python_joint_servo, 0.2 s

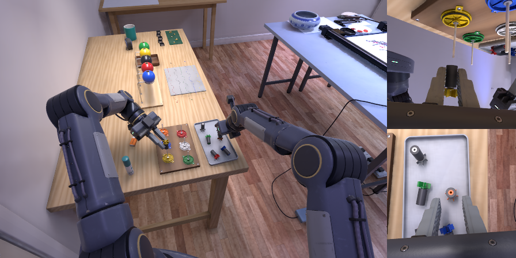R joints -30 74 2 53 -19 35 -5, 635 185 74, 35 35 -87, 71 -71 0, 29. L joints 42 52 6 64 21 96 41, 455 360 100, -14 -86 -49, 99 -16 1, 15. Torso joints 508. Camera 46 38 722, 62 30 -73, 44 -90 0
right.servo_j([-0.517, 1.290, 0.039, 0.932, -0.330, 0.610, -0.090])
right.gripper.move(0.029)
left.servo_j([0.736, 0.901, 0.106, 1.121, 0.359, 1.682, 0.723])
left.gripper.move(0.015)
torso.move(0.508)

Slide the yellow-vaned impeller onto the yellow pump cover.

left.servo_j([0.735, 0.908, 0.106, 1.113, 0.359, 1.683, 0.723])
left.gripper.move(0.000)
